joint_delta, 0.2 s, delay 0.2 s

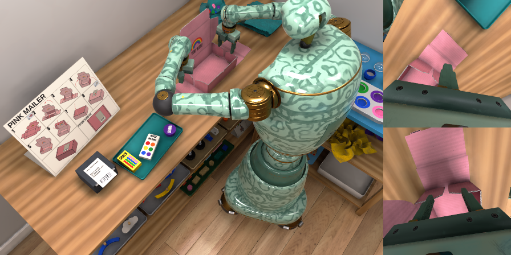R joints 73 28 -73 89 105 -114 -2, 522 -134 84, 1 1 -100, -99 -10 -2, 67. L joints 86 44 -82 104 116 -111 41, 486 207 140, 0 0 -100, 81 59 0, 0. Torso joints 300. Base. Camera -286 890 1341, 39 -38 -84, -69 -72 0

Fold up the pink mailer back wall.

R493495498487494504490501 L496545485502483532621501 B500500500
